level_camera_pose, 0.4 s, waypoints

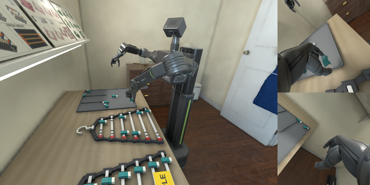R -226 300 1261, 0 100 0, -100 0 -9, 36, tips 13 6 105, 12 72 106, 5 36 62, -8 34 56, -18 33 50. L -35 458 838, 0 100 -1, 46 0 -89, 28, tips 13 -10 104, 13 -65 105, 5 -36 54, -8 -33 49, -18 -33 44. Base. Camera 523, 2 42 91, 100 -4 0
R444575565500600500400500491036t500500500i500500500m500500500r500500500l500500500 L491614460500600499546500411028t500500500i500500500m500500500r500500500l500500500 B500500500

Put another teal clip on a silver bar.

R444575566500600500400500491036l499500499 L492614451500600500574500433013t501483498i502516497r500499499l500499499
